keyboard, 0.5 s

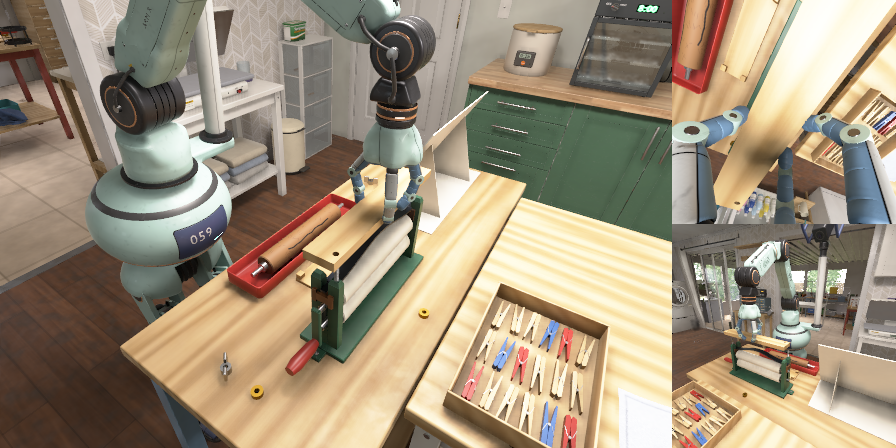R 93 354 547, 0 100 -1, 83 -1 -56, 57, tips 0 -51 146, 26 16 146, -24 16 145. Base. Camera 598, 1 58 81, 100 -2 0

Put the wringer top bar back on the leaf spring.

> d2 f8 w14 x15
